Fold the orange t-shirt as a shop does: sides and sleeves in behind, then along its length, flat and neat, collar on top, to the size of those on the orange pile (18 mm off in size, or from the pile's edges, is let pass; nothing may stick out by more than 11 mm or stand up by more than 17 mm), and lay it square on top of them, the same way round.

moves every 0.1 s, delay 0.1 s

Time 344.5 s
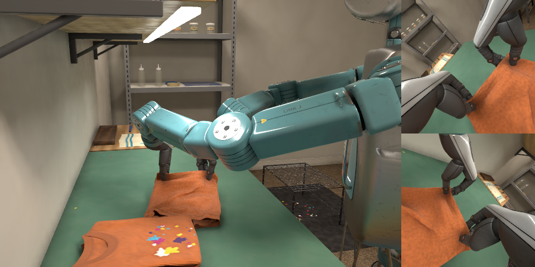C514 R510592477502600496445505583001t518539624i523557626m503554625e573536512 L477592477500600500489500401002t514462623i518445625m503445625e520546402

R500487497502500502500 L498487497506501499500
R501487497503500502500 L499486496506501499500
R501486497503500502500 L499486495507500500500
R501486496503501502500 L499485495508500500500
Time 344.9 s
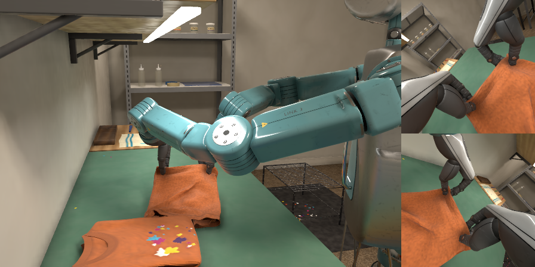C514 R510586476500600499445501584001t518539624i523557626m503554625e572532510 L477586476502600508488508401002t514462623i518444626m503444625e519547398

R501487496503501502500 L498485494508500499500
R501487495504500502500 L499486494509500499500
R500486495504500502500 L499486494509500499500
R500487495504500503500 L499486494509500499500
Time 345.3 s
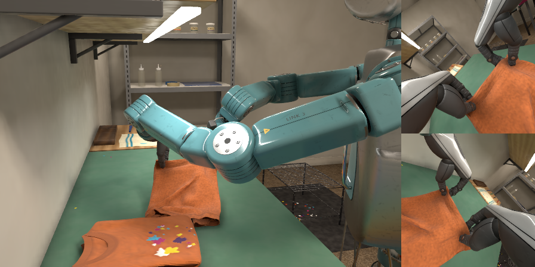C514 R510580475497600504446495584001t518539624i523557626m503554625e571530508 L477581474503598520488520403002t514461623i518444626m503444625e519549392

R501487495504500503500 L498487493509500499500
R501488495504500502500 L499487493509500499500
R501488495503501502500 L499487493509500499500
R501489495503501502500 L499488494508500500500
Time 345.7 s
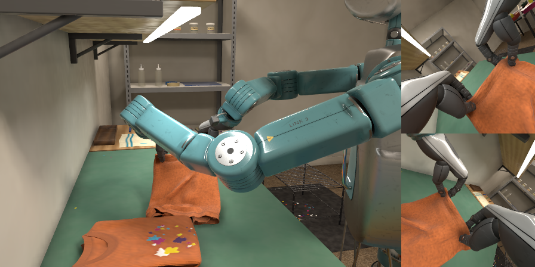C514 R510575473494599510446488584001t518539624i523557626m503554625e570527506 L477575472505595532488532406002t514461623i518444626m503444625e520552387

R501490496503500502500 L499489494507500500500
R500491496503500502500 L499490494507500499500
R500492496503500502500 L499491495507500499500
R501494497503500502500 L499493497505500500500
